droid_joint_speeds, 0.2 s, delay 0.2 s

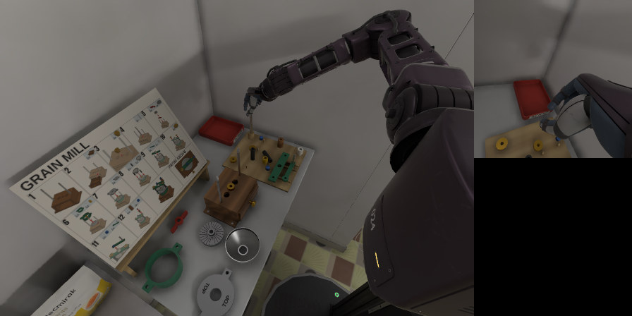R joints 1 93 -27 112 34 -51 114, 439 -463 248, 30 13 -94, 53 -85 5, 8, tips 13 25 104, 14 54 105, 5 36 62, -8 34 55, -18 33 50. Torso joints 802. Base. Camera 262 182 742, 22 -63 -74, -96 -29 -4

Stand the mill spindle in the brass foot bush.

[0.25, -0.67, 0.10, -0.67, -0.06, -0.60, 0.12, 0.81, 0.000, 0.000, 0.000, 0.000, 0.000, 0.000, 0.000, 0.000, 0.000, 0.000, 0.000, 0.000, 0.000, 0.000, 0.000, 0.000, 0.000, 0.000, 0.00]
